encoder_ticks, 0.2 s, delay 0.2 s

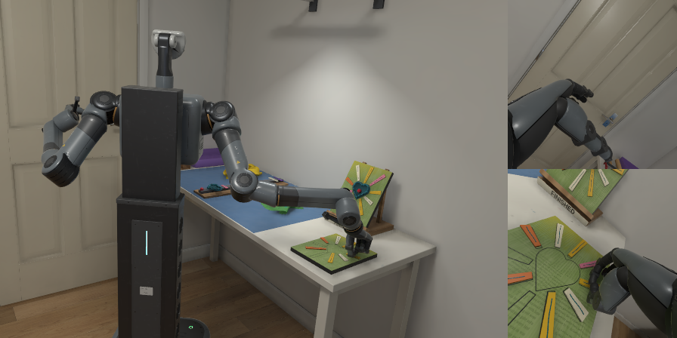R joints -43 18 77 78 70 -64 -46, -118 -727 17, 0 1 -100, 67 -74 -1, 0, tips 17 41 106, 24 50 108, 6 44 67, -13 40 59. L joints -51 16 46 141 -95 22 -133, 365 423 380, 91 -40 -12, -41 -91 -11, 96, tips 17 13 122, 29 -106 123, 6 -107 125, -18 -107 121. Torso joints 680. Camera -1472 -352 683, 96 0 -27, 3 -100 8
1561,2257,2929,2939,2846,1320,1523,0,17,41,106,24,50,108,6,44,67,-13,40,59,1470,2224,2577,3651,970,2297,532,96,17,13,122,29,-106,123,6,-107,125,-18,-107,121,680

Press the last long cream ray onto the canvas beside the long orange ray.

1530,2252,2943,3025,2844,1278,1593,10,17,27,109,25,66,109,6,44,73,-13,40,66,1470,2225,2577,3653,968,2297,535,96,17,13,122,29,-106,124,6,-107,125,-18,-107,121,681
